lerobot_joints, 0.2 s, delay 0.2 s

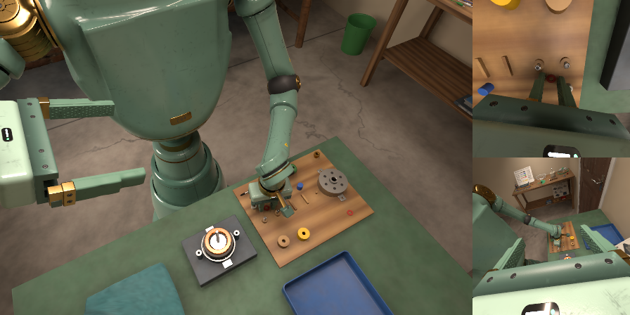R joints 67 51 -33 107 -81 91 -62, 415 -146 535, -3 91 -41, 100 2 -3, 110. L joints 23 17 -43 90 64 -115 -119, 391 139 20, 0 1 -100, -29 -96 -1, 25. Torso joints 436. Base. Camera 683 -125 820, -50 27 -82, 48 88 0
{"right_j1.pos": 66.6, "right_j2.pos": 51.3, "right_j3.pos": -32.9, "right_j4.pos": 106.5, "right_j5.pos": -81.0, "right_j6.pos": 91.4, "right_j7.pos": -62.1, "right_grip.pos": 100, "left_j1.pos": 23.0, "left_j2.pos": 17.5, "left_j3.pos": -42.9, "left_j4.pos": 90.0, "left_j5.pos": 63.7, "left_j6.pos": -114.7, "left_j7.pos": -118.6, "left_grip.pos": 23, "t1.pos": 436.1, "forward.pos": 0.0, "left.pos": 0.0, "turn_left.pos": 0.0}

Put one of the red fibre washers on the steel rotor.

{"right_j1.pos": 66.6, "right_j2.pos": 51.2, "right_j3.pos": -32.9, "right_j4.pos": 106.5, "right_j5.pos": -81.0, "right_j6.pos": 91.5, "right_j7.pos": -62.1, "right_grip.pos": 100, "left_j1.pos": 23.1, "left_j2.pos": 17.4, "left_j3.pos": -42.9, "left_j4.pos": 89.8, "left_j5.pos": 63.7, "left_j6.pos": -114.6, "left_j7.pos": -118.8, "left_grip.pos": 18, "t1.pos": 436.1, "forward.pos": 0.0, "left.pos": 0.0, "turn_left.pos": 0.0}
